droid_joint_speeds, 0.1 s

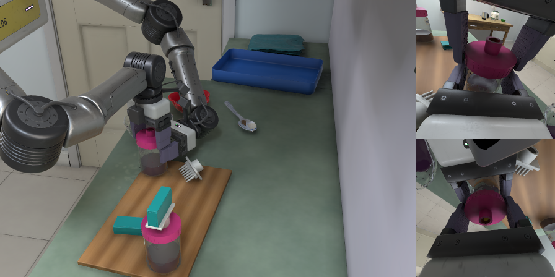R joints 61 32 -83 111 -116 90 17, 432 -93 108, 1 0 -100, 87 -49 0, 71. L joints 63 9 -114 60 7 67 -130, 434 -89 70, -51 -86 0, -86 51 1, 66. Torso joints 391. Base. Camera 745 -1005 690, -16 84 -53, 98 18 -1

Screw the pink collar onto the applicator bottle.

[0.00, 0.00, 0.00, 0.00, 0.00, 0.00, 0.00, 0.35, 0.00, 0.00, 0.00, 0.00, 0.00, 0.00, 0.00, 0.34, 0.000, 0.000, 0.000, 0.00]
